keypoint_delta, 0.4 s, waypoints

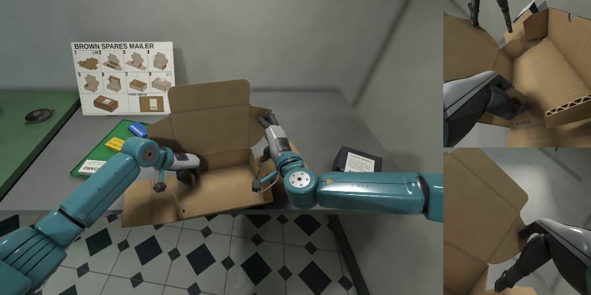R 122 432 472, -16 67 73, -2 -74 67, 96, tips 15 -14 122, 20 108 123, 4 108 124. L -98 561 417, 1 100 4, -81 4 -58, 0, tips 16 -38 123, 20 -53 124, 5 -50 123. Base. Head 0 45. Camera 1378, 0 70 71, 100 0 0

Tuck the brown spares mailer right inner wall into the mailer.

R505501491500496501498503496t500500500i501500500m500500500 L500510499498500498498501498t500489496i500507497m499501500 E501500
